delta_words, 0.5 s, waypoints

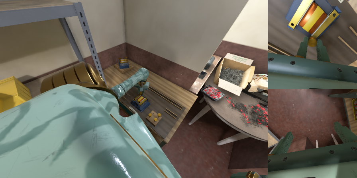R 395 461 -64, 1 100 0, -51 0 86, 110. L 62 620 520, 0 100 -1, -95 0 32, 23. Base. Head 60 48. Camera 1547, 0 74 67, 100 0 0

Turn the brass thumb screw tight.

R right 1 up 1 away 1 tipaway 0 L away 1 cw 68 tipright 1 close 23 B500500500 E499500
